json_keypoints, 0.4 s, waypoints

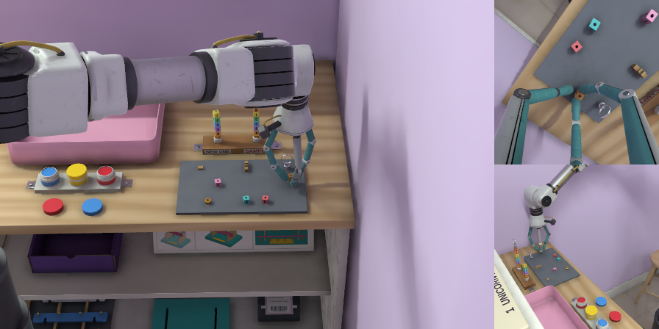R 644 -230 33, 0 0 -100, 65 76 0, 14, tips 0 -13 199, 12 6 199, -12 5 199. Base. Camera -436 -1002 1231, 58 48 -66, 63 -78 -2
{"arm": {"points": [643.9, -230.4, 152.9, 632.7, -243.2, 32.9, 654.6, -217.7, 32.9], "thumb": [0.0, -13.4, 199.0], "index": [11.8, 6.1, 199.1], "middle": [-11.6, 5.5, 198.9]}, "base": [0.0, 0.0, 0.000]}

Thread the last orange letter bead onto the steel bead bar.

{"arm": {"points": [622.8, -140.8, 221.5, 614.0, -152.9, 101.5, 631.4, -128.2, 101.5], "thumb": [0.0, -13.2, 199.0], "index": [9.9, 5.6, 198.5], "middle": [-10.0, 5.4, 198.4]}, "base": [0.1, 0.1, 0.000]}
